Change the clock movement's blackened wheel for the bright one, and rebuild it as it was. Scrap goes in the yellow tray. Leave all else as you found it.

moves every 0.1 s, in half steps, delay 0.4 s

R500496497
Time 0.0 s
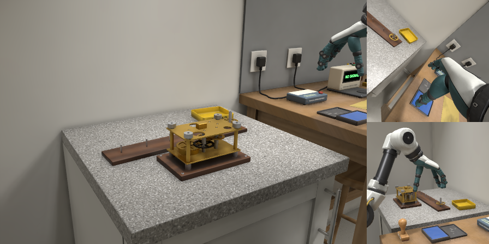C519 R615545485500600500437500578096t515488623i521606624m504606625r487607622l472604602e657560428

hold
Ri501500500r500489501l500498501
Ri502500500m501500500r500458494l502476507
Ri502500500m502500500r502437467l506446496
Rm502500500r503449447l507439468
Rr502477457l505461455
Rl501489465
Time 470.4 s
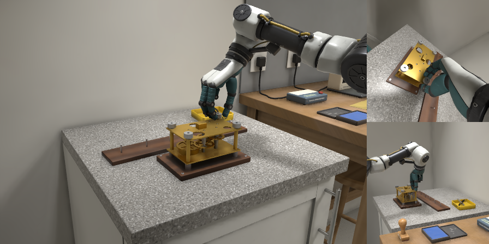C519 R525568452500600500419500442022t515528625i524565625m506565626r490540565l479540559e584524401

R504496495500518500500t500502499i500499500
R505498496502546499500t500508497i500499499m500498498r500500499l500501499
R505496496500566500500t500512497i499498499m500496498r500500497l501500497
R504496495500578500500i499496499m500494498l501501497
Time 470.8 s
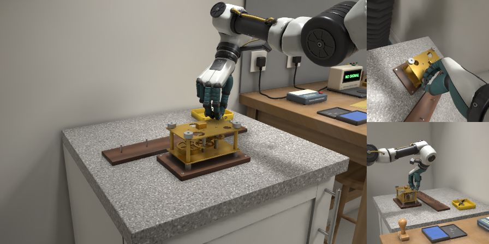C519 R524568451500600500443500418015t516531625i524561625m506560626r490540566l479539560e569513402

R502496493501586502500t502511497m499493497r500500497
R501496494501592502500i499495498m499492497r500500497l501500498
R501496494500598500500l500500498
R501496494500602500500r500500497l500500498
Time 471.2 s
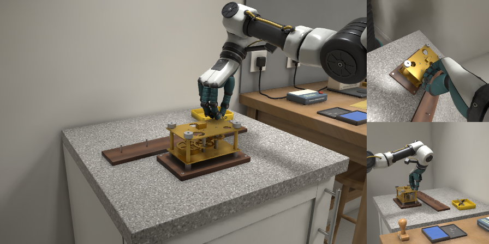C519 R524568452501600500416501445013t514534624i524561625m507562626r490540564l479539557e586525401

R501496494501602502500
R501496494501602502500r500501497l500501498
R502496496501608502500
R500496497501616502500
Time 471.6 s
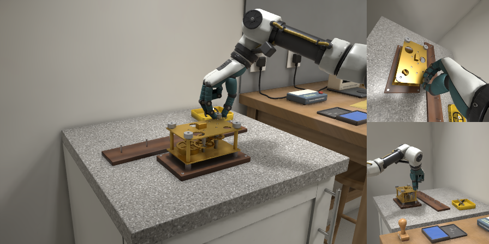C519 R524568451502600500400502504013t514534624i524561625m506562626r490540561l479540555e604532397

R500496497502624499500t502509497i499494498r500501498l500501498
R500496497502630499500
R502496496502634499500
R502496496502634499500r499501499
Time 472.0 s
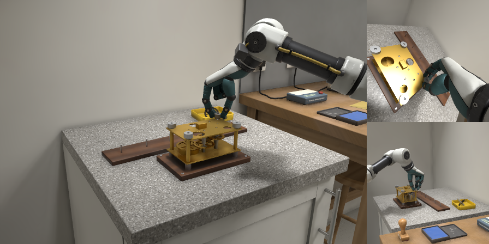C519 R524568451500600499426501567013t515535624i524562625m506561626r490541558l479541553e603542388

R502496496500634497500
R502496496500632497500
R501494494500612497500t499508498i499495499m500495498r500501499
R502494496500586497500t499507498m500496498
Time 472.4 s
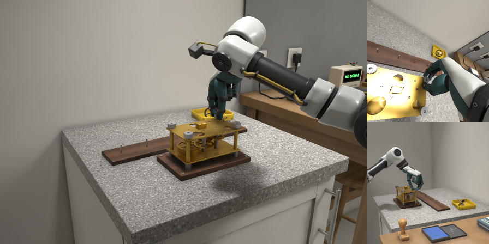C519 R524568451499600499502501600012t517534624i524562625m506560625r490542556l478541551e581547376

R502494496502532499500t499503499i500498499m500498499
R502496496500480500500t500499500i500501500m500501500r500499500
R504496495500428500500t500498500i500503500m500503500
R503496498500392500500t500498500i500503500m500503500
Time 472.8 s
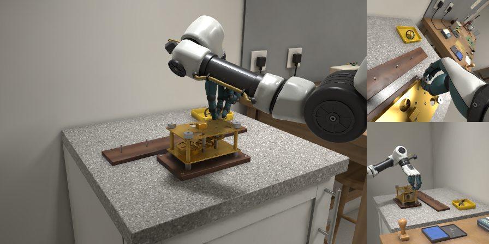C519 R524568451500600499569501572013t517533624i524561625m506559625r490543556l478541551e562538376

R503496498501372502500t500498500
R502496499501368502500
R499496498501368502500
R499496498500368500500
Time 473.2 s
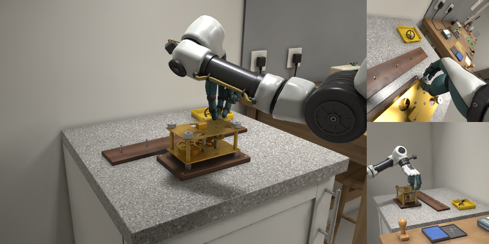C519 R525568451500600499541501591018t517531624i524564625m506562625r490542556l478541551e570544375

R498494497498370501500
R498494497500376503500m500502500r500500501
R498494497500382503500
R498494497500390503500
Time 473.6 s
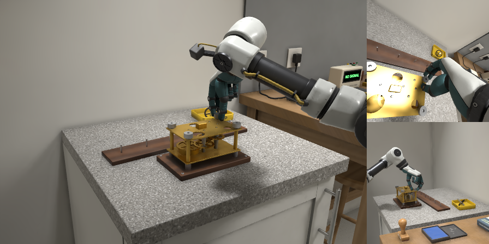C519 R525568451501600500458501591020t517530624i524565625m506563625r490542556l478541551e593547381

R499494498500396503500i500498500
R499494498497398502500
R499494498498400501500
R499494498498402501500m500499500
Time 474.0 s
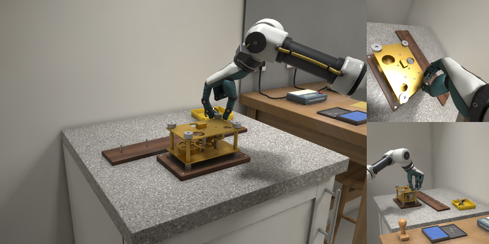C519 R525568451502600501406502535021t517530624i524565625m506565625r490542557l478541551e606536393

R499496498500408503500
R499494498500412500500r500500502l500499501
R498494497500418500500t498504500i500496500m500495500r500498509l501498509
R499494496500430500500
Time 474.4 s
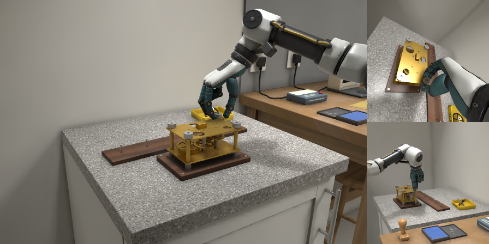C519 R525568451501600500405501470020t517530624i524564625m506565625r490542557l478541551e596529399

R501496494500444500500t499504500i499496500m500495500
R502496493502462499500t499501500i499500500m500499500
Rt500505499i499498500m500498499l500500499
Rt500510497i499496499m500497498r500501498l500500497
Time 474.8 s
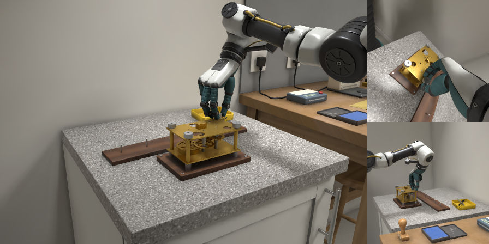C519 R524568452500600500433500426015t516532625i524561625m506561625r490540564l479539558e575518402

Rt500513496i499495498m500496498r500500497
Rr500500497l501500497
R501496494500506500500t500512496i499494498m500494498r500500497
R501496494500522500500r500500497l501501498
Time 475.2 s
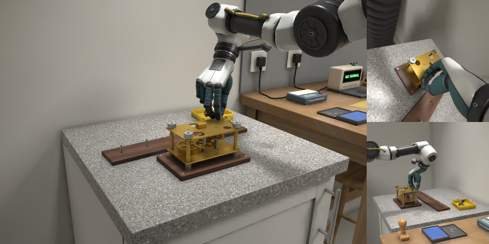C519 R524568451500600500447500415014t516532625i523561626m506560625r490540565l479539559e567510403

R502494496501538502500r500500497l500500498
R504496495501556502500t499510497i499495499m500496498r500500497l500500498
R504496495501570502500t500511497m500495498l500500498
R502496496500580500500r500501497l500501498
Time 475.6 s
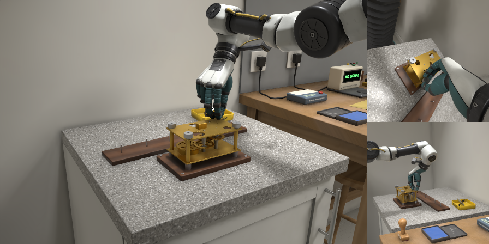C519 R524568452501600500442501418013t516533624i524560625m506560625r490540561l479540555e569513402

R502496496500586500500t502512497m500493498l500501498
R502496496500594500500
R502496496500600500500m500493497r500501499l500501499
R502496496501602502500i499495498
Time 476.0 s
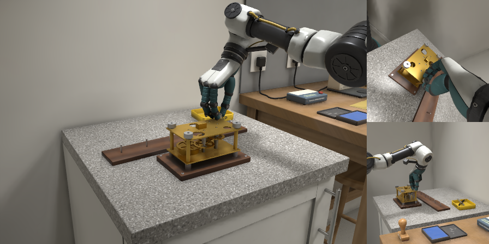C519 R524568451501600501414501449013t514533624i523560625m506561625r490540558l479540553e588526401

R502496496501602502500
R502496496501604502500t503511497i499494498r499502499
R502496496500610500500
R502496496502616499500
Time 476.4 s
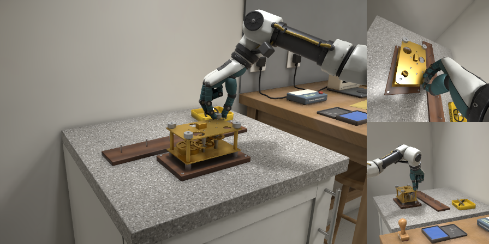C519 R524568451501600500400501510012t514534624i524560626m506561626r490541557l478541551e605533396

R500496497500626497500
R502496499500630497500
R503496498500632497500
R502496496500634497500
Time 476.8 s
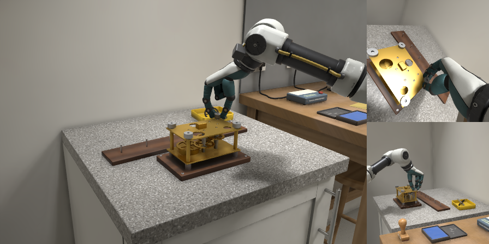C519 R524568451500600499430500572012t515535624i524561626m506562626r490543556l478542551e602543387

R502496496499636496500
R502496496499628496500
R504496495499604496500
R504494495500572497500t501507497i499495498m499495498
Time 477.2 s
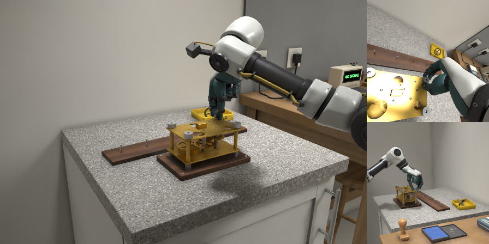C519 R524568451498600499508501600012t516534624i524561626m507561625r490543556l478542551e579547376

R504494495500518497500t500502500i500499500m500499500
R504496495502464499500t500499500i500502500m500502500
R504496495500416500500t500497500i500504500m501504500
R502496496500386500500t499496500i500504500m500506500
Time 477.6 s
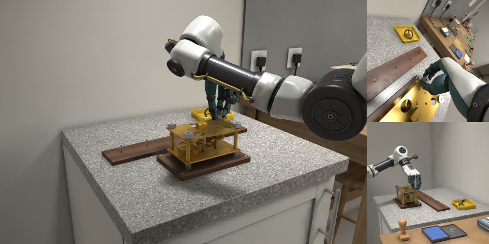C519 R524568451499600499570501571013t517533625i524561626m506560625r490543556l478542551e562538376

R502496499500370500500i500503500m500504500
R502496499500366500500i500501500
R499496498500368500500r500499502l500500503
R498494497501368502500t499500500r500498506l500499503
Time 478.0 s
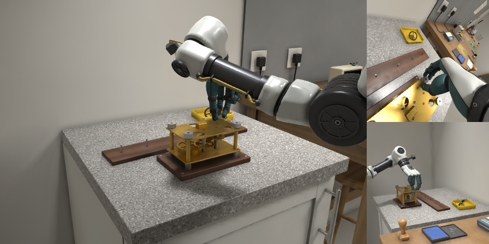C519 R525568451500600499536501593020t517530625i524565626m507564625r490543556l478542551e571545375

R498494497501372502500r500499504l501498506
R500494497500374503500r500499506l501499503
R500494497500384503500r500499505l500500503
R500494497500392503500r500498503l500500502
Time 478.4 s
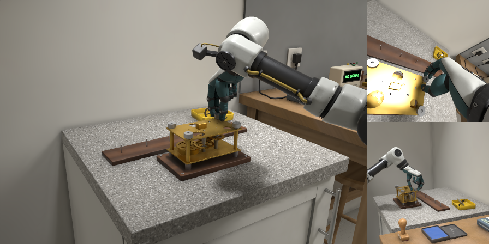C519 R525568451501600499453501588023t516528625i524566626m506566625r490542558l478541553e595546382

R499494498500398503500r500500502
R497494500498398501500r500500501
R497494500498398501500i499499500m500499500l501500501
R498494497498402501500
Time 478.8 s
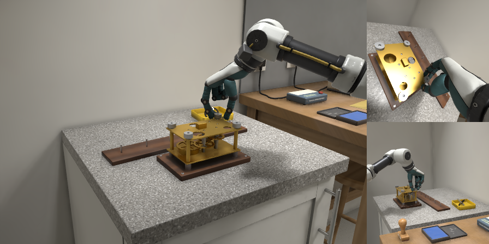C519 R525568451502600500405501530023t515528625i524566626m506566625r490540565l478540557e607535394

R498496497501408502500l500499501
R500496497501414502500t500503500i500498500m500499500l500499501
R500496497500424500500t500507500i500494500m500495500
R499494496500436500500
